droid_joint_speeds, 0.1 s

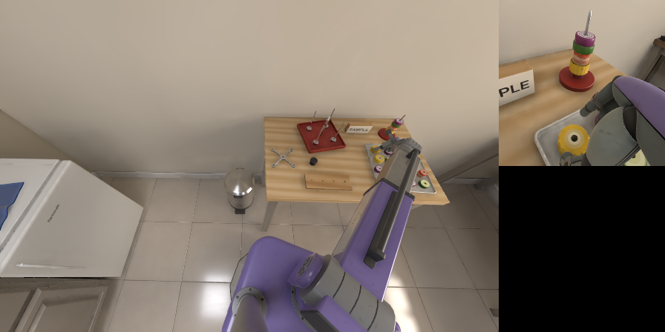R joints 21 80 192 14 -37 19, 818 -235 52, 28 34 -90, 77 -64 0, 31, tips 15 13 122, 15 82 123, 6 36 87, -9 31 78, -19 32 70. Torso joints 706. Base. Camera 20 195 811, 49 19 -85, 36 -93 0

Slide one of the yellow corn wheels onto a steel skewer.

[-0.01, -0.02, -0.001, 0.00, 0.02, 0.00, 0.66, 0.000, 0.000, 0.000, 0.000, 0.000, 0.000, 0.000, 0.000, 0.000, 0.000, 0.000, 0.000, 0.000, 0.000, 0.000, -0.001, 0.000, 0.000, 0.00]
